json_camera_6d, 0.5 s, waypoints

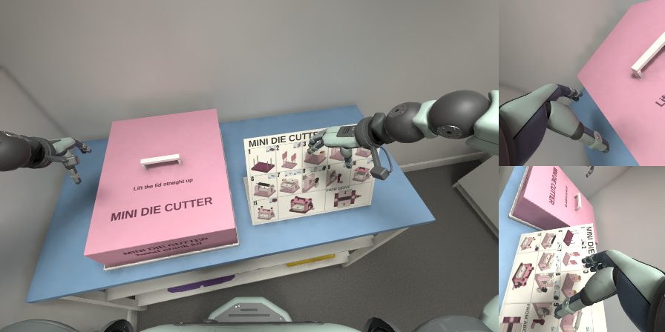R 202 -22 580, 9 47 88, -86 -42 31, 81, tips 13 -10 103, 18 89 104, 3 90 105, -11 90 102. L -442 -4 608, -1 58 82, 20 80 -57, 81, tips 13 11 103, 20 -89 104, 5 -89 105, -8 -34 55. Base. Head 0 55. Camera 741, 0 -58 -82
{"right": {"position": [0.202, -0.022, 0.580], "rotation": [-0.511, 0.777, -0.368, -0.855, -0.416, 0.310], "gripper": 0.081, "thumb": [0.013, -0.010, 0.103], "index": [0.018, 0.089, 0.104], "middle": [0.003, 0.090, 0.105], "ring": [-0.011, 0.090, 0.102]}, "left": {"position": [-0.442, -0.004, 0.608], "rotation": [0.980, -0.159, 0.119, 0.198, 0.801, -0.566], "gripper": 0.081, "thumb": [0.013, 0.011, 0.103], "index": [0.020, -0.089, 0.104], "middle": [0.005, -0.089, 0.105], "ring": [-0.008, -0.034, 0.055]}, "base": [0.000, 0.000, 0.000], "head": [-0.006, 0.954]}

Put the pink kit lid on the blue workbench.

{"right": {"position": [0.214, 0.035, 0.626], "rotation": [-0.164, 0.903, -0.396, -0.985, -0.129, 0.114], "gripper": 0.081, "thumb": [0.013, -0.010, 0.103], "index": [0.018, 0.089, 0.104], "middle": [0.003, 0.090, 0.105], "ring": [-0.011, 0.090, 0.102]}, "left": {"position": [-0.493, 0.039, 0.655], "rotation": [0.970, -0.193, 0.147, 0.242, 0.795, -0.556], "gripper": 0.081, "thumb": [0.013, 0.010, 0.103], "index": [0.019, -0.089, 0.104], "middle": [0.006, -0.089, 0.105], "ring": [-0.008, -0.034, 0.055]}, "base": [0.000, 0.000, 0.000], "head": [-0.006, 0.954]}
